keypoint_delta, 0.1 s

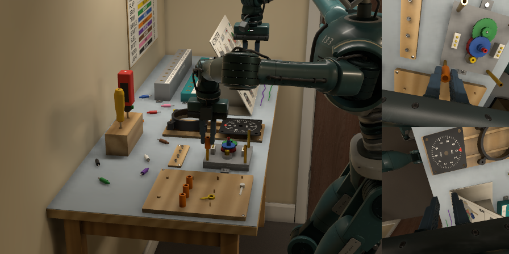R 193 593 2005, 1 100 1, -99 1 17, 24. L 45 733 1681, 0 100 0, 99 0 -17, 16. Base. Camera 809, 0 38 92, 100 1 0

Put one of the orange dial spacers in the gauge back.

R497501500501500501501500501 L498531499494500502510500499 B500500500
